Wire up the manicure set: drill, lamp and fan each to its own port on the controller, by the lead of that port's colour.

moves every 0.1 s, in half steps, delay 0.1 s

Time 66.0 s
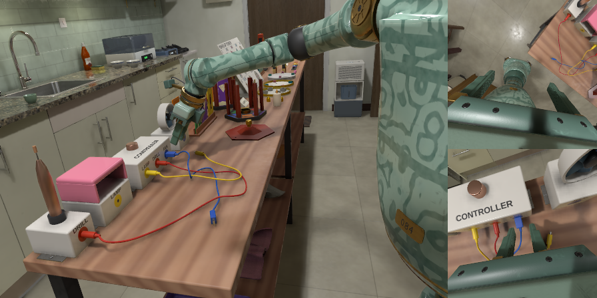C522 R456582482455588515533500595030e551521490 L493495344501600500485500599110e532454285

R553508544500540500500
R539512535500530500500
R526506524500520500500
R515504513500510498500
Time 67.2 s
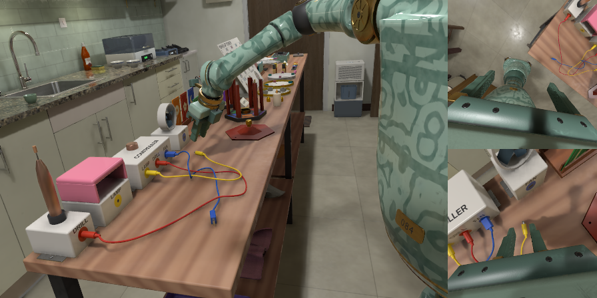C522 R469587492463588529561500579030e554507492 L493495344501600500485500599110e532454285

R502550498
R502540498
R502528500
R502520500
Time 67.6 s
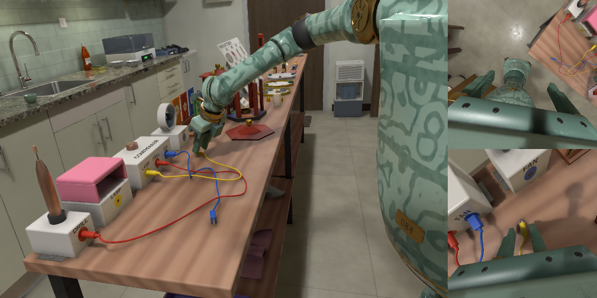C522 R469597492463588529562500579030e553516492 L493495344501600500485500599110e532454285

hold
R500502500
hold
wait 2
R502500500500500500470
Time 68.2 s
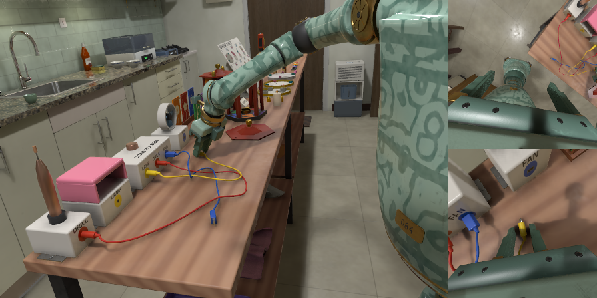C522 R469599492463588529562500579030e553519491 L493495344501600500485500599110e532454285

hold
hold
hold
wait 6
R500482496
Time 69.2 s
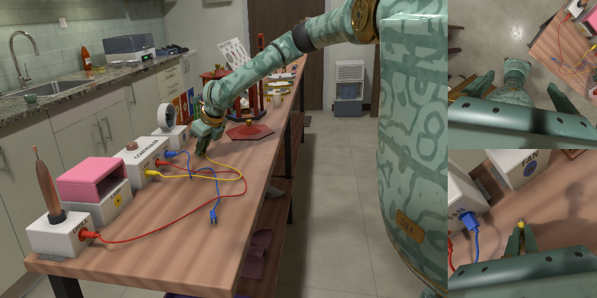C522 R469599492463588529562500579011e553519491 L493495344501600500485500599110e532454285

R497462490
R490438475500496500500
R483428455500494500500
R473440430500490500500
